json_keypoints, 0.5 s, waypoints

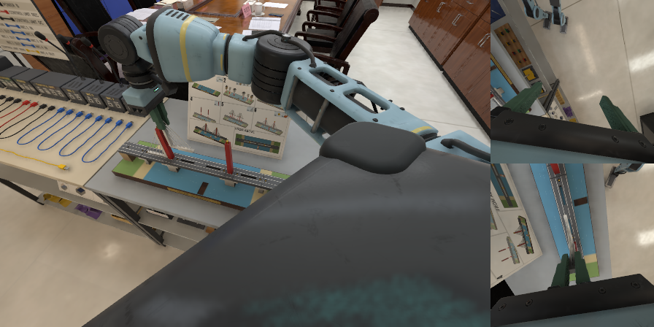R 607 -126 1043, 0 -1 -100, -58 81 -1, 11. L 358 303 1181, 0 0 -100, 0 100 0, 110. Base. Head -38 51. Camera 125 -48 1392, 50 -39 -78, -61 -79 0
{"right": {"points": [607.1, -124.8, 1163.4, 615.9, -138.7, 1043.5, 597.9, -113.4, 1043.3]}, "left": {"points": [358.3, 302.3, 1301.0, 358.2, 367.6, 1181.2, 358.5, 237.6, 1180.8]}, "base": [0.0, 0.0, 0.000], "head": [-0.661, 0.891]}

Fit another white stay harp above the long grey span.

{"right": {"points": [606.3, -125.4, 1116.5, 612.1, -134.3, 996.5, 600.5, -118.0, 996.4]}, "left": {"points": [357.9, 303.2, 1301.3, 357.8, 368.5, 1181.4, 358.1, 238.5, 1181.1]}, "base": [-0.2, -0.1, 0.000]}
